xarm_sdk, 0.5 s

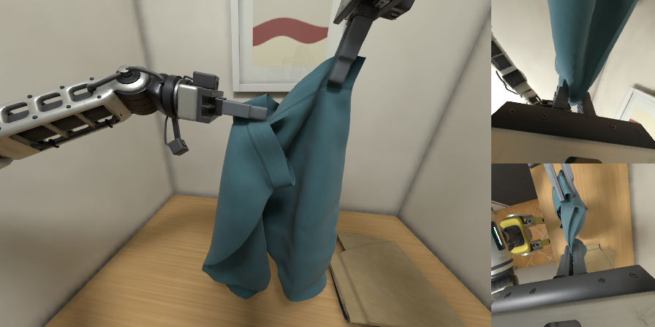R 423 -78 570, 0 25 -97, 100 0 0, 3. L 431 36 513, 13 -98 -16, 99 13 0, 15. Base. Head 9 23. Camera 132 14 543, 91 14 -39, 15 -99 0
right.set_servo_cartesian([422.7, -77.6, 570.0, 179.8, -14.5, 89.9])
right.set_gripper_position(24)
left.set_servo_cartesian([431.4, 35.8, 512.9, -178.5, 80.6, 98.9])
left.set_gripper_position(119)
base.move(0.0, 0.0, 0.0)
head.move(8.7, 23.0)

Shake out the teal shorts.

right.set_servo_cartesian([422.6, -78.9, 572.4, 179.6, -15.0, 90.0])
right.set_gripper_position(0)
left.set_servo_cartesian([431.4, 33.9, 510.4, -178.2, 79.8, 99.2])
left.set_gripper_position(463)
base.move(-0.1, 0.0, 0.0)
